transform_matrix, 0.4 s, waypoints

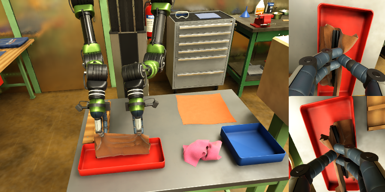R 724 -44 987, 10 2 -99, -99 -3 -10, 0, tips 0 -8 145, 12 3 146, -12 2 147. L 707 100 976, 11 2 -99, 99 12 11, 0, tips 0 10 144, 12 1 146, -12 0 145. Base. Camera 1353 162 1560, -84 -4 -54, -3 100 -4
right matrix: 0.029 -0.994 0.104 0.724 -0.999 -0.028 0.015 -0.044 -0.012 -0.104 -0.994 0.987; gripper: 0.000; thumb: 0.000 -0.008 0.145; index: 0.012 0.003 0.146; middle: -0.012 0.002 0.147
left matrix: -0.125 0.986 0.108 0.707 0.992 0.123 0.022 0.100 0.009 0.110 -0.994 0.976; gripper: 0.000; thumb: 0.000 0.010 0.144; index: 0.012 0.001 0.146; middle: -0.012 0.000 0.145
base: 0.000 0.000 0.000

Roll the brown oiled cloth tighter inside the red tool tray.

right matrix: 0.029 -0.994 0.104 0.714 -0.999 -0.028 0.016 -0.046 -0.013 -0.105 -0.994 0.985; thumb: 0.000 0.013 0.133; index: 0.012 -0.013 0.137; middle: -0.012 -0.017 0.137
left matrix: -0.124 0.987 0.098 0.697 0.992 0.124 0.014 0.099 0.002 0.099 -0.995 0.974; thumb: 0.000 -0.009 0.134; index: 0.012 0.018 0.137; middle: -0.012 0.014 0.137
